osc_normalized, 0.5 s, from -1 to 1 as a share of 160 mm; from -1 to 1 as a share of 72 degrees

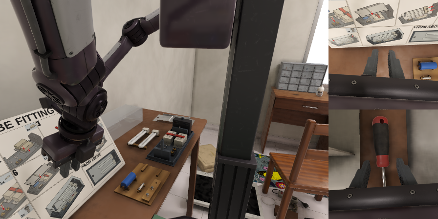R 523 77 42, 15 49 -86, 99 -8 12, 48. L 285 303 165, 41 -11 -91, -26 -97 0, 18. Base. Camera -26 591 454, 26 -90 -35, -96 -28 2

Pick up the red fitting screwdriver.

[0.017, 0.068, -0.122, 0.000, 0.000, 0.000, 0.13, 0.000, 0.000, 0.000, 0.000, 0.000, 0.000, 0.68, 0.000, 0.000, 0.000]
